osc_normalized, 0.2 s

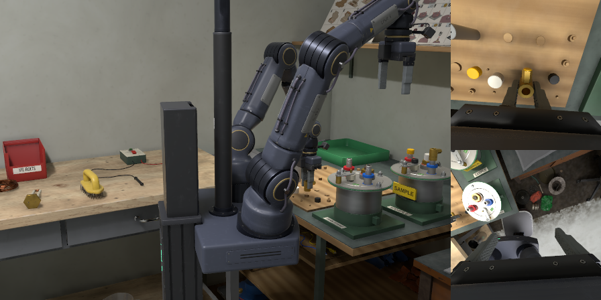R 413 -161 495, 0 0 -100, 0 -100 0, 110. L 370 335 61, 0 0 -100, 27 -96 0, 27. Base. Camera -293 -1360 655, 19 95 -25, 98 -20 -1

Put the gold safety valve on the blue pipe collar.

[0.000, 0.000, 0.000, 0.000, 0.000, 0.000, -1.00, 0.024, -0.087, 0.307, 0.000, 0.000, 0.000, 1.00, 0.000, 0.000, 0.000]
